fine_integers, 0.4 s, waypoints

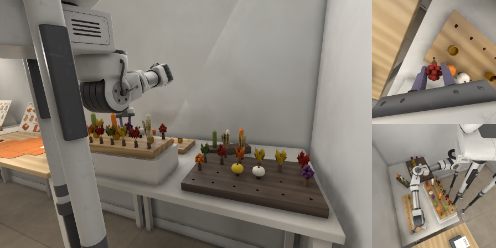R 517 525 113, -1 -1 -100, 94 -35 -1, 33. Base. Camera 49 -531 382, 65 72 -23, 73 -68 -5
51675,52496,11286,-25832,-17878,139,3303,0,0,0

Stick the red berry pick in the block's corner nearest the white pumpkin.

51682,52508,10569,-25818,-17866,116,2802,0,2,1
